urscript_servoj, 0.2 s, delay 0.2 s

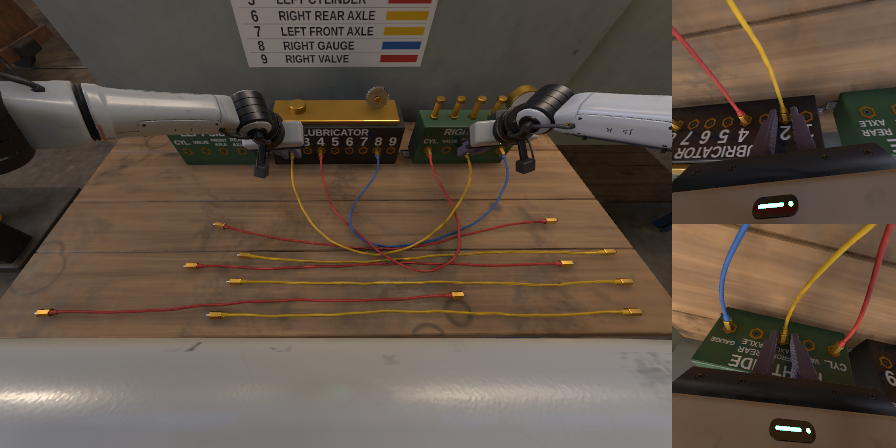R joints 95 48 -119 78 -109 39 -139, 672 -366 69, 57 -5 -82, -4 100 -8, 24. L joints 90 26 -112 81 -120 47 -107, 666 124 65, 57 -9 -81, 2 100 -9, 24. Torso joints 384. Base. Head 0 57. Camera 140 0 519, 54 0 -84, 0 -100 0
servoj([1.6646, 0.8444, -2.0812, 1.3630, -1.9046, 0.6778, -2.4216]) # right
rq_move(207) # right
servoj([1.5788, 0.4559, -1.9521, 1.4108, -2.0929, 0.8277, -1.8675]) # left
rq_move(206) # left
set_torso([0.384])
set_base([0.000, 0.000, 0.0000])
set_head([0.0016, 1.0004])

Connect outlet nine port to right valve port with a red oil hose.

servoj([1.7243, 0.9060, -2.0786, 1.4671, -1.9255, 0.7341, -2.3999]) # right
servoj([1.6281, 0.5065, -1.9442, 1.5174, -2.0933, 0.8780, -1.8390]) # left
set_base([0.000, 0.000, 0.0001])
set_head([0.0015, 0.9990])
